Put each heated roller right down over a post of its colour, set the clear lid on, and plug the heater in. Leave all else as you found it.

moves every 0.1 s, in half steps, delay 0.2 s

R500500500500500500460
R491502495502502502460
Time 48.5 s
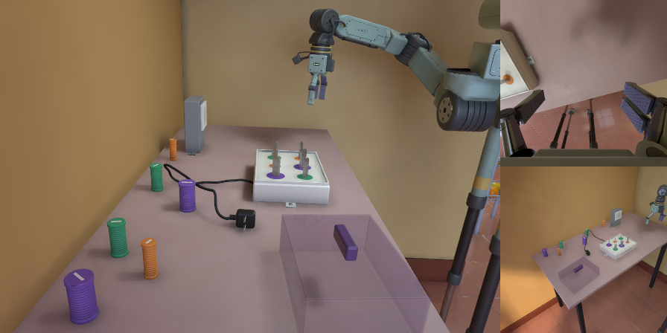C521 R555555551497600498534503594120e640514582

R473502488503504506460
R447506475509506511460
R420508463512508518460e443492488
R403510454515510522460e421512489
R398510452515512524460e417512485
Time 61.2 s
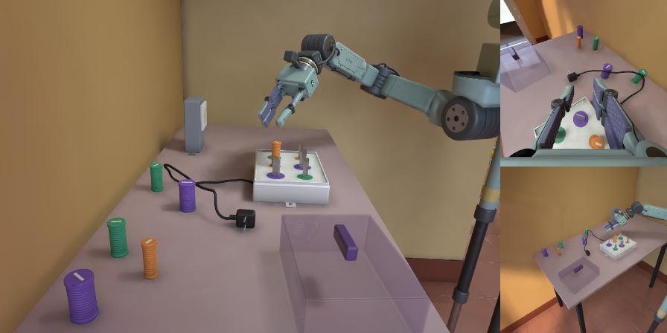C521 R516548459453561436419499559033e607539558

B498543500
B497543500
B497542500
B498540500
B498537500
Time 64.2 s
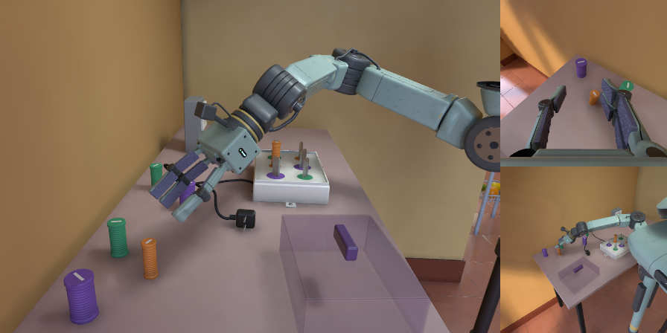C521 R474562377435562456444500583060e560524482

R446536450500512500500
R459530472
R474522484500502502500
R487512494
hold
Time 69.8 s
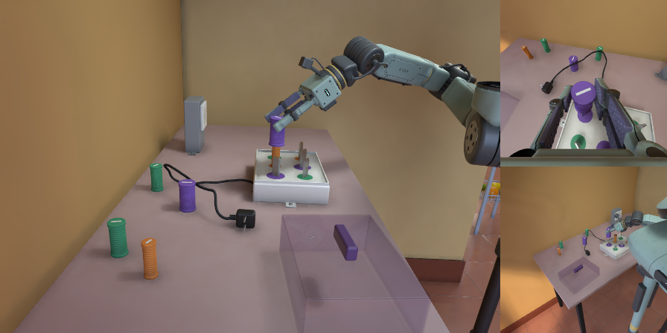C521 R520552462423561483479500598036e643533515

R500506500
hold
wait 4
R500504500
R500510500
R500516500
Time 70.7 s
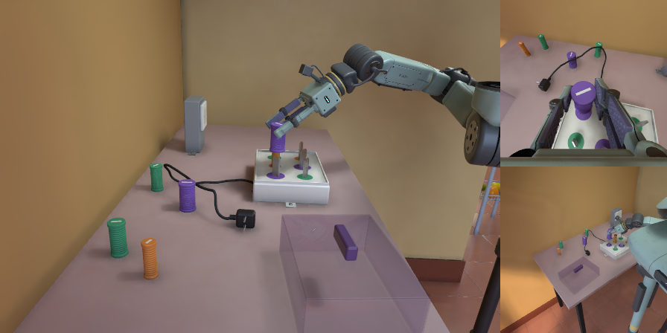C521 R520555463423562483479500598036e645536515

R500518500
R500518500
R500520500
R500528500
R500536500
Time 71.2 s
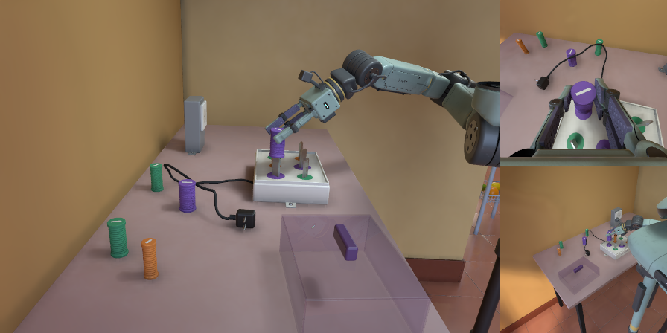C521 R520559463423561483479500598036e645538515

R500544500
R500544500
R500534500e504512501
R500522500
R500512500
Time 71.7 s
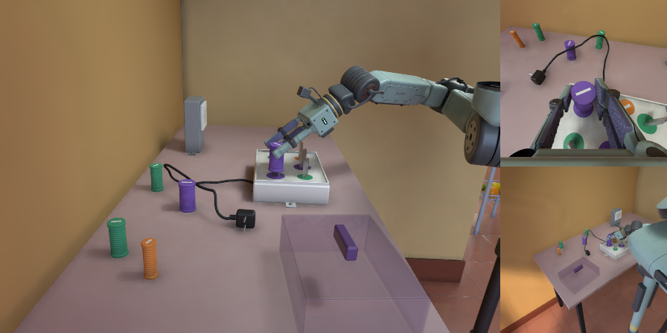C521 R520569463423561483479500598036e646544516

hold
hold
R500500500
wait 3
R500500500500500500510
hold
hold
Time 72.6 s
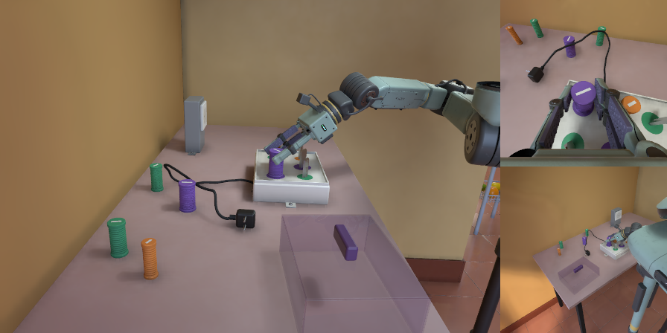C521 R520571463423561483479500598036e646544516

hold
hold
hold
R504486501
R506466501500500500506
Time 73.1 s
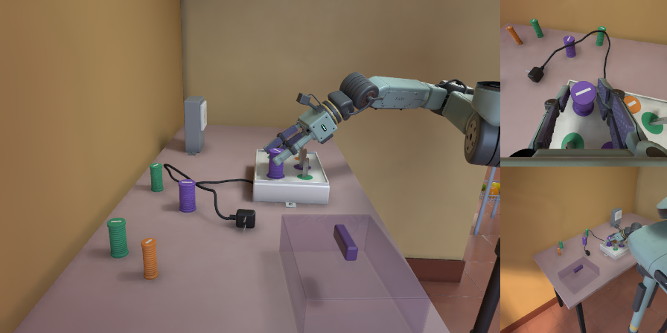C521 R520571463423561483479500598047e646544516

R506438497
R500424488500498500500
R473448464500492500500
R442482439500488500500
R424508425500488500500
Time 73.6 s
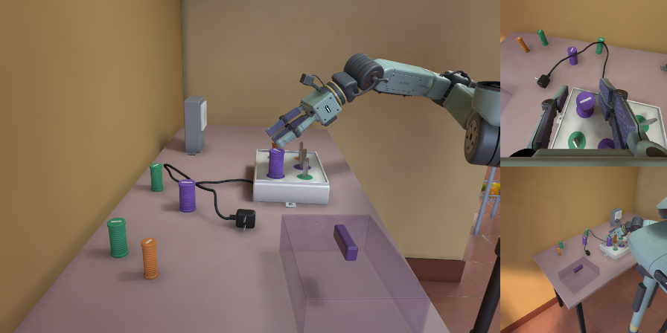C521 R520558461423561483478500598053e646538515

R422514421500488500500
R422514421500488500500
R422514423500488500500e385486484
R424516425500488500500
R426516425500488500500
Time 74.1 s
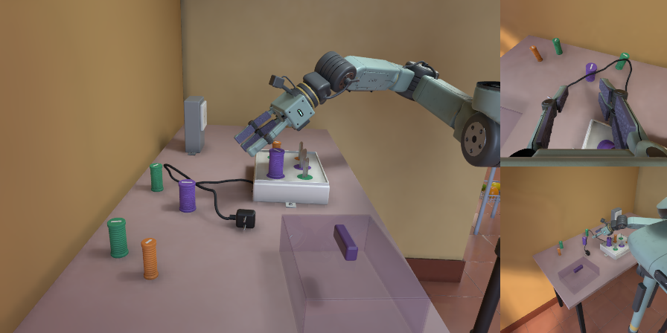C521 R501560442426562474467500594053e618533516

R426516425500488500500
R424516425502488502500
R424516425502488502500
R422516423500488500500
R423518427500488500500
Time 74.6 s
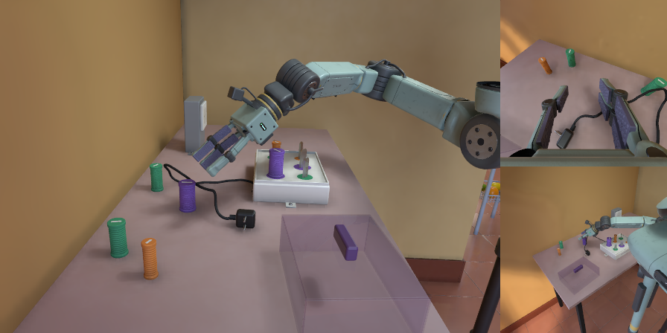C521 R481564422430562466456500590053e590532508

R423520429500488502500
R432528440500492502500
R442532452500496500500
R462528470500498500500
R476520485
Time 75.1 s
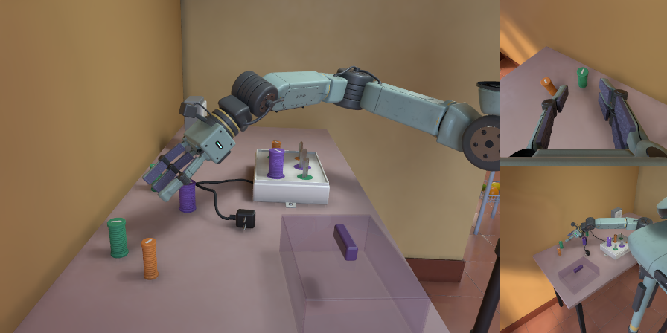C521 R462569404433563460448500585053e568536494

R488512496
hold
hold
hold
R491508495
R481518489
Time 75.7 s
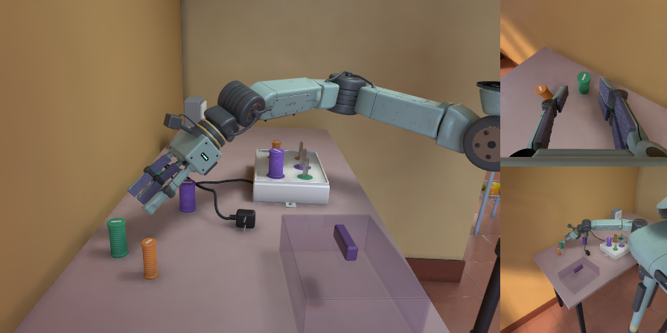C521 R457573401434563459448500585053e563538489

R470528482
R463534479
R461536476
R465536479
R474526484
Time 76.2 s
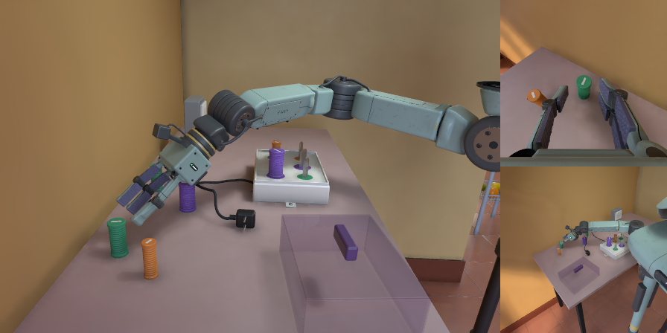C521 R452578398434563459447500585053e558541485

R483514490500500502472
R491506495
hold
hold
R500500500
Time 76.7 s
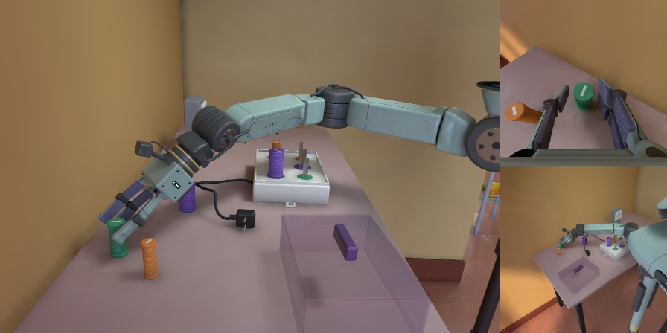C521 R446583394433562459447500585047e554545479

hold
hold
hold
R500500500500500500494
hold
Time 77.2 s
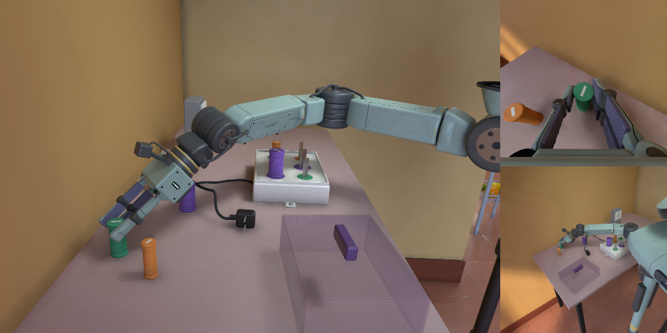C521 R445584394433562459447500585030e554545479

hold
R500482500
R500458500e500470498
R502426502500502500500
R507402509500504500500
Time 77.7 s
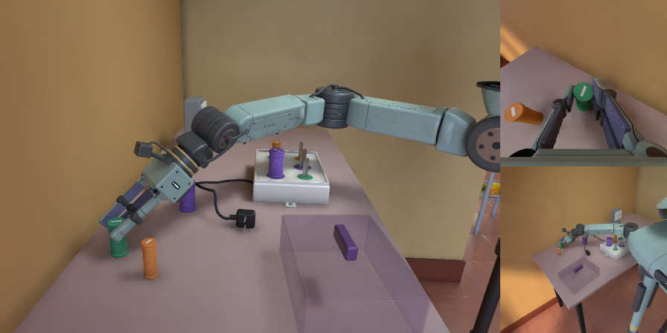C521 R445583394433562459447500585029e554545479

R526404532500510498500
R542424558500518498500
R557448583500524500500
R564470592500528500500
R569486596500530500500
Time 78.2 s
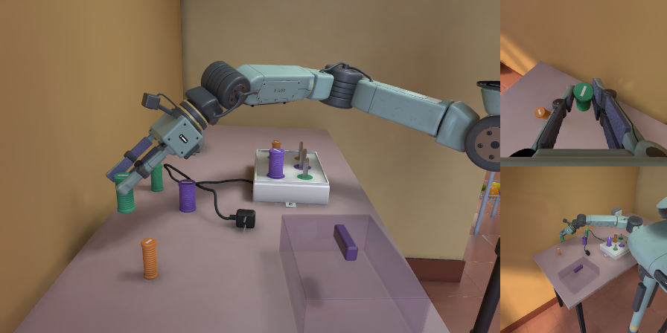C521 R450562400431563464454500589029e559531483

R570490596500530500500
R568492594500530500500
R568492594500530498500
R569490596500530498500e581476539
R571490599500530498500e586476536
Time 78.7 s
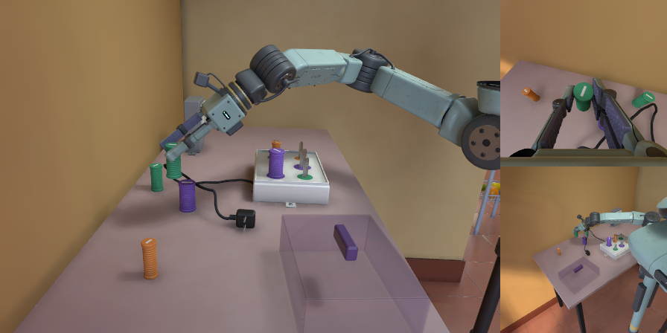C521 R468556424423562483478500598029e578524499

R570490594500530500500e584482532
R569492596500530500500e585486528
R569490596500530500500
R569490596500530498500
R568490594500530498500
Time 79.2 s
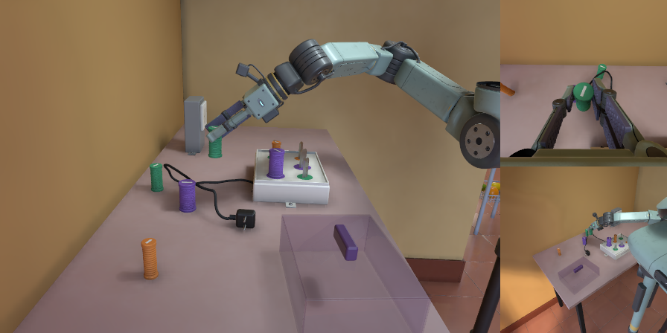C521 R486554449422562504505500600029e600519508

R569492596500532498500
R569492596500530500500
R571490597500530500500e587494502
R571490597500530500500e585492496
R568492594500530500500
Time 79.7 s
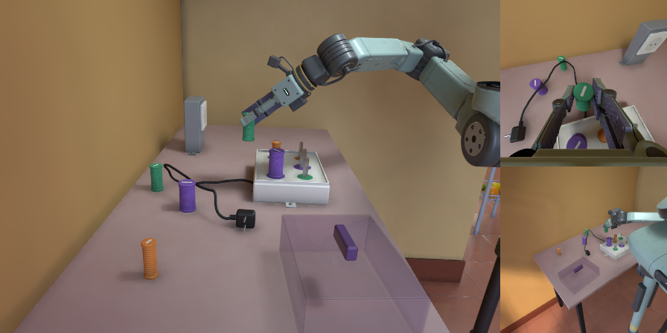C521 R502551471425563523529500596029e623518512

R558510581500526500500
R542528558500520498500
R526536534
R508532513502504500500
R500520500
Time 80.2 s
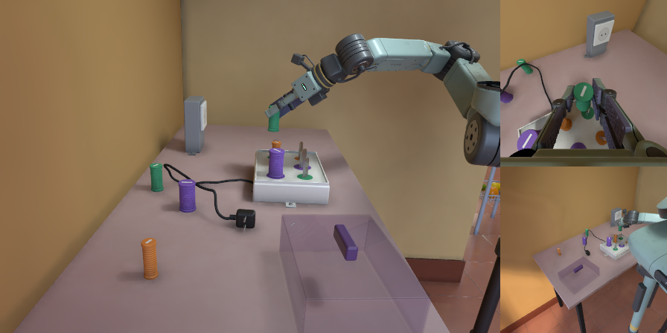C521 R520552495434563541552500585029e641519512

hold
hold
hold
hold
R498506500
R498512500
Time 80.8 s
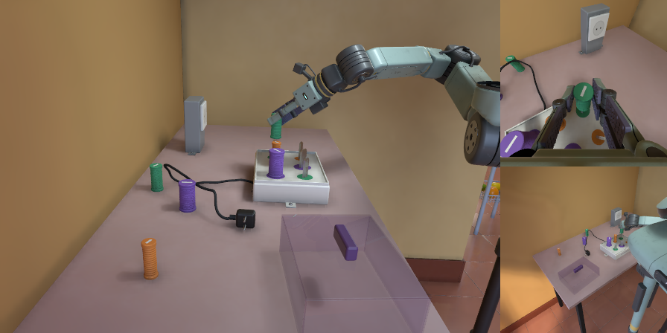C521 R521557496434562542554499584029e642521512

R500518498
R500522498
R500528500
R500536500
R500542500
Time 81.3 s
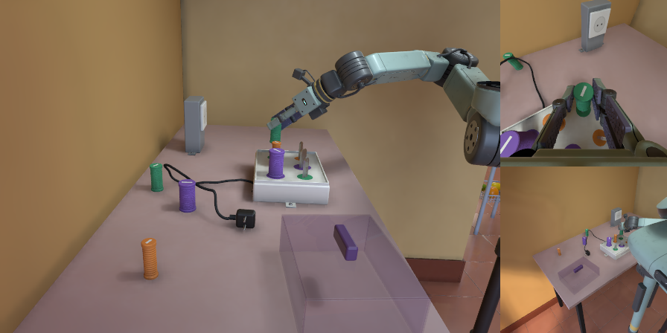C521 R521561496434562542554499584029e641523513

R500544500
R500536500e497512504
R500524500
R502510500
hold
